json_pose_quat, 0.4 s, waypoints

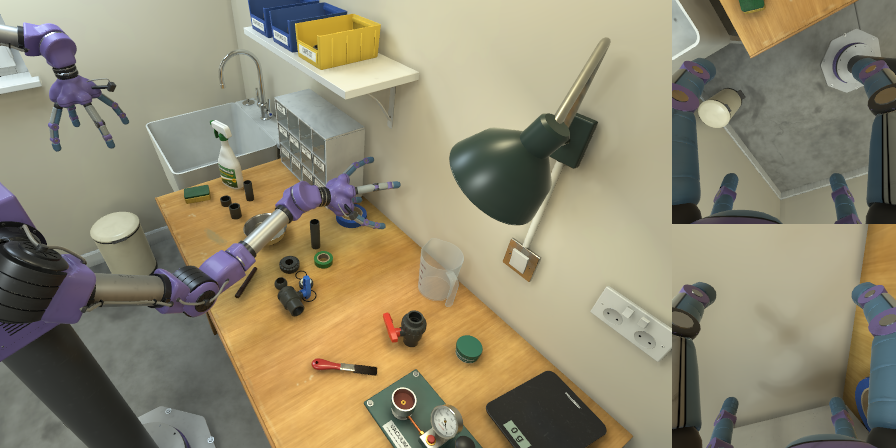R 931 -358 177, 88 -41 -25, 14 72 -68, 195, tips 0 -110 179, 110 0 179, 0 109 179, -110 0 179. L 444 406 349, 0 0 -100, 0 -100 0, 195, tips 0 110 179, 110 0 179, 0 -110 179, -110 0 179. Camera 17 -936 968, 59 48 -65, 63 -78 -1
{"right": {"position": [0.931, -0.358, 0.177], "rotation": [0.504, -0.136, 0.778, -0.349], "gripper": 0.195, "thumb": [0.000, -0.110, 0.179], "index": [0.110, 0.000, 0.179], "middle": [0.000, 0.109, 0.179], "ring": [-0.110, 0.000, 0.179]}, "left": {"position": [0.444, 0.406, 0.349], "rotation": [0.002, -1.000, 0.000, 0.001], "gripper": 0.195, "thumb": [0.000, 0.110, 0.179], "index": [0.110, 0.000, 0.179], "middle": [0.000, -0.110, 0.179], "ring": [-0.110, 0.000, 0.179]}}

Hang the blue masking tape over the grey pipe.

{"right": {"position": [0.946, -0.304, 0.159], "rotation": [0.297, -0.229, 0.868, -0.325], "index": [0.109, 0.000, 0.179], "ring": [-0.109, 0.000, 0.179]}, "left": {"rotation": [0.000, -1.000, 0.000, 0.000]}}
